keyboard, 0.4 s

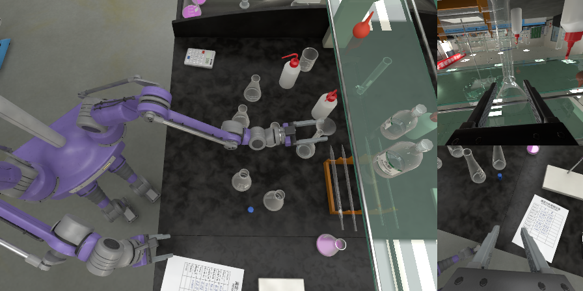R -167 942 14, 49 87 11, 21 0 -98, 48. L 377 925 413, 98 -21 5, -5 0 100, 58. Camera 1158, 0 93 36, 100 0 0

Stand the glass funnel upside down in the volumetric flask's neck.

L> a63 r7 s3
